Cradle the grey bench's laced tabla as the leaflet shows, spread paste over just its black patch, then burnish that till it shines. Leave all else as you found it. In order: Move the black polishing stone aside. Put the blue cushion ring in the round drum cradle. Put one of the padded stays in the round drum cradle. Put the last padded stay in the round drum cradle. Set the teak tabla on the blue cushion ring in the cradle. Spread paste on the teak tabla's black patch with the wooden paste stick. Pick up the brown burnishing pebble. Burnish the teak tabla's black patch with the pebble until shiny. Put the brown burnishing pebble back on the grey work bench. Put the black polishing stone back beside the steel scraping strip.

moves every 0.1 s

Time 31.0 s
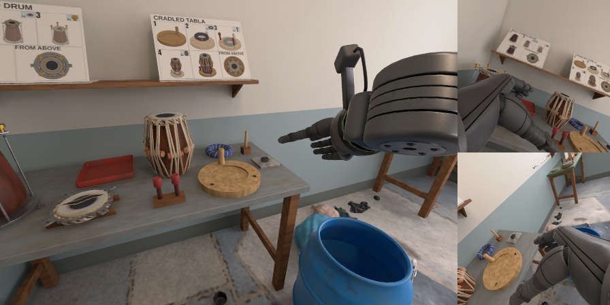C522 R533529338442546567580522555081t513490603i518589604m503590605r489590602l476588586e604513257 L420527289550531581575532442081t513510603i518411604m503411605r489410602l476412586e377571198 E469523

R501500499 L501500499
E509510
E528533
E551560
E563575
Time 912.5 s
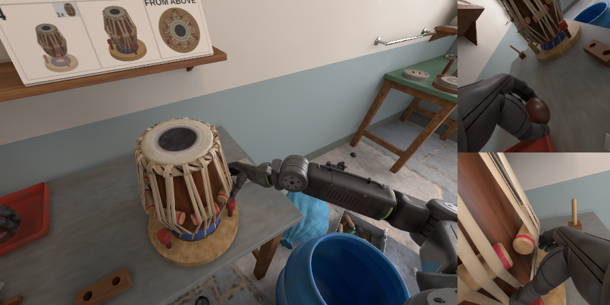C542 R494609336424557469462500592081t513489603i518589604m503590605r490590602l476588585e603587293 L370606300510599508425513435043t512489604i517435605m503431605r489437602l477438592e371556215 E486543

L536450509501489499500
L537451509501489499500
Rt500501500 L537451509501489499500
Rt500502500 L536451509500489499500
L536451509500489499500
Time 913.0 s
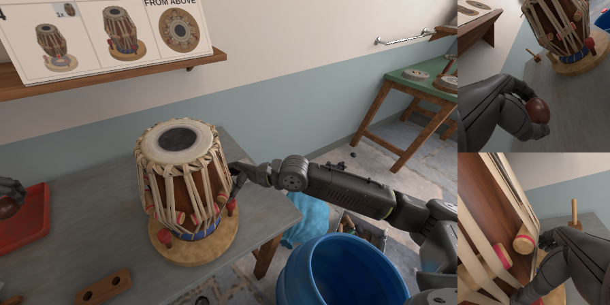C542 R494609336424557469462500592081t513490603i518589604m503590605r490590602l476588585e603587293 L385585304508599510437513423043t512489604i517435605m503431605r489437602l477438592e372552210 E486543

Rt501502501 L537451509500488500500
Rt501503501 L538452509500488500500
Rt501504501 L539454509501488500500
L540455510501487499500e499495523
Rt501504501e499499501 L542457511501487499500e499492528
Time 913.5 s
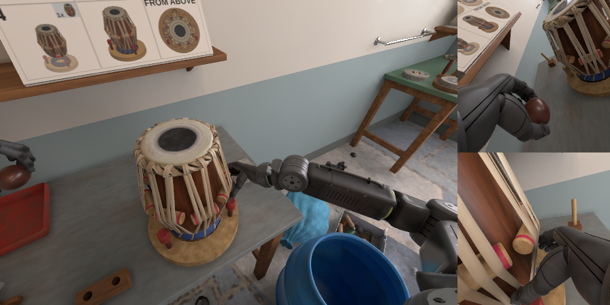C542 R494609336424557469462500592081t512492603i518589604m503590605r490590602l476588585e603587293 L401566309506599512452513413043t512489604i517435605m503431605r489437602l477438592e371551215 E486543

Rt501502500 L544459511500486499500e500489534
Rt502501500 L546462512500487500500
L548464512500487500500
Rt502502501 L550467513501488500500e507481547
L552471513501489499500e511471544
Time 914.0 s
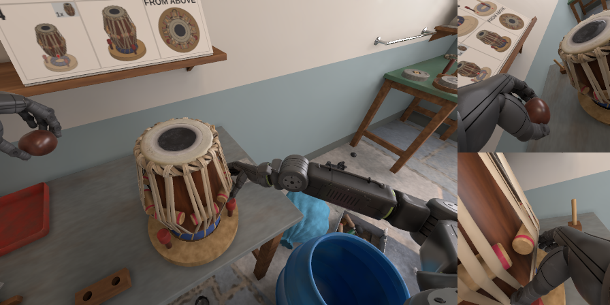C542 R494609336424557469462500592081t513492603i518589604m503590605r490590602l476588585e603586293 L421550314504599513470513406043t512489604i517435605m503431605r489437602l477438592e372545232 E486543

L554476513501489499500e515462540
L556481514500489500500e520454538
Rt502502500 L557488514500489500500e525451536
L558493515501489500500e531448533
L558497515501489500500e537446530
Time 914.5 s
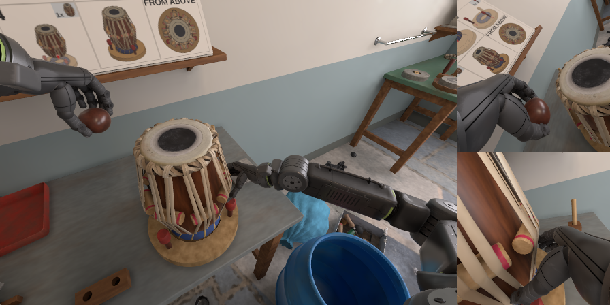C542 R494609336424557469462500592081t513492603i518589604m503590605r490590602l476588585e603586293 L446544321501599513486513402043t512489604i517435605m503431605r489437602l477438592e380526249 E486543

R500499499 L558498515501489500500e544444526
L557499514500489500500e551443522
L554500514501489499500e554450521
L544506511501491499500e545466520
L532512507501494499500
